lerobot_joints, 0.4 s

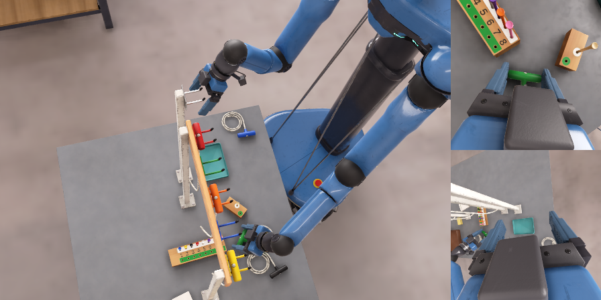R joints 0 15 129 0 -109 21, 554 -215 320, 58 0 -82, -28 -94 -20, 94. L joints 11 29 49 35 -69 -82, 645 204 20, 29 -49 -82, -87 -50 0, 69. Torso joints 723. Base. Camera 969 379 1804, -24 -25 -94, -82 57 6
{"right_j1.pos": 0.1, "right_j2.pos": 14.9, "right_j3.pos": 129.3, "right_j4.pos": 0.3, "right_j5.pos": -109.0, "right_j6.pos": 20.5, "right_grip.pos": 100, "left_j1.pos": 11.1, "left_j2.pos": 28.9, "left_j3.pos": 48.6, "left_j4.pos": 35.4, "left_j5.pos": -68.9, "left_j6.pos": -81.7, "left_grip.pos": 74, "t1.pos": 723.4, "forward.pos": 0.0, "left.pos": 0.0, "turn_left.pos": 0.0}

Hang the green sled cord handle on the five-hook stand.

{"right_j1.pos": 0.1, "right_j2.pos": 14.9, "right_j3.pos": 129.3, "right_j4.pos": 0.3, "right_j5.pos": -109.0, "right_j6.pos": 20.5, "right_grip.pos": 100, "left_j1.pos": 11.1, "left_j2.pos": 28.6, "left_j3.pos": 50.5, "left_j4.pos": 35.1, "left_j5.pos": -70.3, "left_j6.pos": -81.9, "left_grip.pos": 62, "t1.pos": 723.4, "forward.pos": 0.0, "left.pos": 0.1, "turn_left.pos": 0.0}
